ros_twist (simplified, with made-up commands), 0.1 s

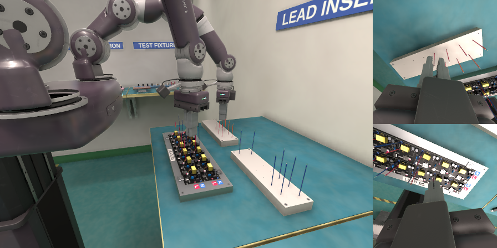R 349 -37 118, 0 0 -100, 54 -84 0, 0. L 542 167 82, 0 1 -100, -53 -85 -1, 12. Base. Camera 228 -516 326, 20 92 -35, 97 -22 -2

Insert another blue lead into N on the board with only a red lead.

right_twist: {linear: {x: 0.000, y: 0.000, z: 0.000}, angular: {x: 0.00, y: 0.00, z: 0.00}}
right_gripper: {position: 0.000}
left_twist: {linear: {x: 0.001, y: 0.000, z: -0.007}, angular: {x: 0.00, y: 0.00, z: 0.00}}
left_gripper: {position: 0.012}
cmd_vel: {linear: {x: 0.000, y: 0.000}, angular: {z: 0.00}}
